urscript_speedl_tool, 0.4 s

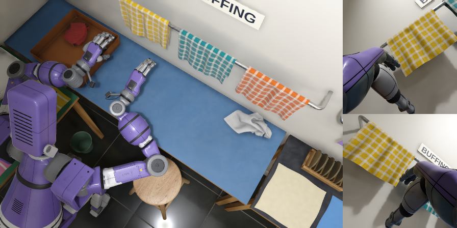R -100 1090 622, 51 49 71, 29 -87 40, 92, tips 15 -7 124, 21 100 126, 4 100 125, -12 101 122. L -274 1085 743, 53 49 69, -30 87 -38, 92, tips 15 7 124, 21 -100 126, 4 -100 125, -13 -101 122. Base. Camera 2126, 1 93 35, 100 -1 0

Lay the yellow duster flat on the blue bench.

speedl(in_tool([-0.005, 0.024, -0.017, -0.18, 0.03, -0.04]), a=5) # right
rq_move(11) # right
set_thumb([0.000, 0.000, 0.000]) # right
set_index([0.000, 0.000, 0.000]) # right
set_middle([0.000, 0.000, 0.000]) # right
set_ring([0.000, 0.000, 0.000]) # right
speedl(in_tool([0.014, -0.016, -0.016, 0.18, -0.09, -0.07]), a=5) # left
rq_move(11) # left
set_thumb([0.000, 0.000, 0.000]) # left
set_index([0.000, 0.000, 0.000]) # left
set_middle([0.000, 0.000, 0.000]) # left
set_ring([0.000, 0.000, 0.000]) # left
set_base([0.000, 0.000, 0.000])
